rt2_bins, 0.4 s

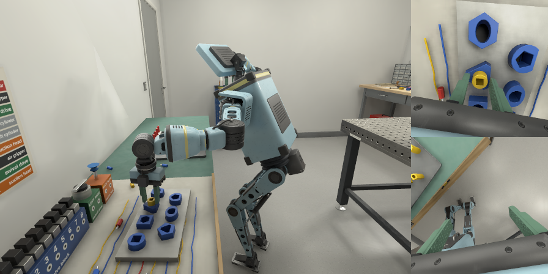R 307 -303 331, 0 0 -100, 0 -100 0, 110. L 145 775 58, 1 0 -100, -95 -30 -1, 38. Base. Camera -381 1263 528, 48 -81 -33, -87 -49 -4

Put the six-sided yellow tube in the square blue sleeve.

0 128 128 128 128 128 128 0 140 104 145 129 128 135 160 128 128 128
